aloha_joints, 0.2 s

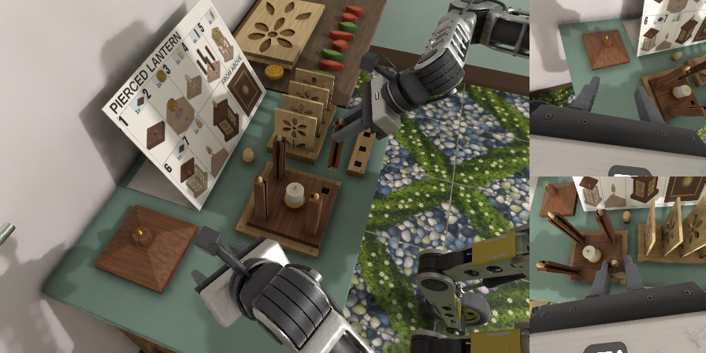R joints 72 38 -72 122 -138 87 67, 488 -89 177, 66 12 -74, 18 -98 0, 21. L joints 49 38 -19 91 -121 81 -9, 602 258 209, 62 -37 -70, -51 -86 0, 58. Torso joints 367. Base. Camera 451 463 746, 20 -56 -80, -95 -31 -2
[0.848, 0.663, -0.335, 1.591, -2.110, 1.408, -0.159, 0.53, 1.262, 0.660, -1.263, 2.128, -2.405, 1.516, 1.167, 0.20, 0.367, 0.000, 0.000, 0.000]

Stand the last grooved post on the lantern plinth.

[0.848, 0.663, -0.335, 1.591, -2.109, 1.408, -0.160, 0.53, 1.274, 0.505, -1.294, 2.062, -2.479, 1.679, 1.341, 0.00, 0.367, 0.000, 0.000, 0.000]
